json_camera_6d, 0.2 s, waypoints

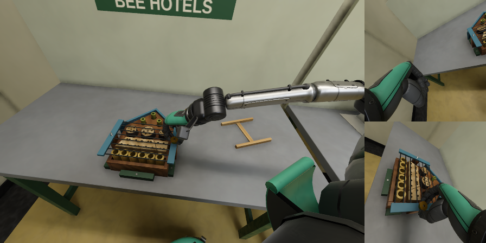R -27 61 514, -5 71 70, -82 -43 39, 22, tips 15 28 125, 24 65 126, 6 65 125, -10 41 66, -22 39 60. L -481 102 210, -5 72 69, 32 67 -67, 0, tips 22 -44 80, 17 -48 125, 6 -43 74, -10 -41 66, -22 -39 60. Base. Head -28 39. Camera 512, 4 -72 -69
{"right": {"position": [-0.027, 0.061, 0.514], "rotation": [-0.577, 0.551, -0.602, -0.815, -0.431, 0.387], "gripper": 0.022, "thumb": [0.015, 0.028, 0.125], "index": [0.024, 0.065, 0.126], "middle": [0.006, 0.065, 0.125], "ring": [-0.010, 0.041, 0.066], "little": [-0.022, 0.039, 0.060]}, "left": {"position": [-0.481, 0.102, 0.210], "rotation": [0.946, -0.189, 0.263, 0.321, 0.665, -0.674], "gripper": 0.000, "thumb": [0.022, -0.044, 0.080], "index": [0.017, -0.048, 0.125], "middle": [0.006, -0.043, 0.074], "ring": [-0.010, -0.041, 0.066], "little": [-0.022, -0.039, 0.060]}, "base": [0.000, 0.000, 0.000], "head": [-0.494, 0.684]}

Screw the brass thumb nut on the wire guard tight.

{"right": {"position": [-0.027, 0.062, 0.514], "rotation": [-0.577, 0.551, -0.602, -0.815, -0.431, 0.387], "gripper": 0.006, "thumb": [0.017, 0.044, 0.121], "index": [0.023, 0.057, 0.124], "middle": [0.006, 0.059, 0.123], "ring": [-0.010, 0.041, 0.065], "little": [-0.021, 0.039, 0.059]}, "left": {"position": [-0.481, 0.102, 0.210], "rotation": [0.946, -0.189, 0.263, 0.321, 0.665, -0.674], "gripper": 0.000, "thumb": [0.022, -0.045, 0.080], "index": [0.017, -0.048, 0.125], "middle": [0.006, -0.044, 0.075], "ring": [-0.010, -0.041, 0.067], "little": [-0.022, -0.039, 0.060]}, "base": [0.000, 0.000, 0.000], "head": [-0.493, 0.683]}
